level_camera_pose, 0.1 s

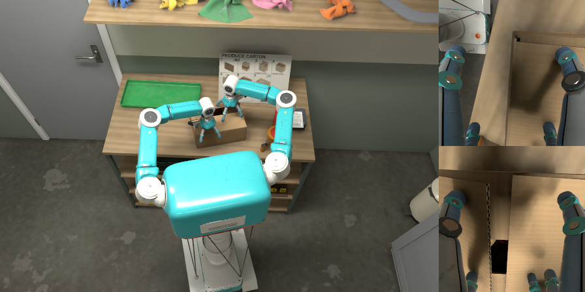R 56 1464 1168, -2 100 3, -49 2 -87, 126, tips 0 -74 123, 73 0 123, 0 73 123, -77 0 121. L -61 1492 1047, 0 100 1, -88 0 48, 126, tips 0 71 124, 73 0 123, 0 -72 124, -71 0 124. Base. Camera 1642, 0 84 54, 100 0 0
R514866542498600503451502413126t500500500i500500500m500500500r500500500 L485873512500600501412500548126t500500500i500500500m500500500r500500500 B500500500

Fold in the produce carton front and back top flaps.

R514872542499600501451501413126t500502500r510500504 L485874512500600500412500548126t500498501i499500500r504500502
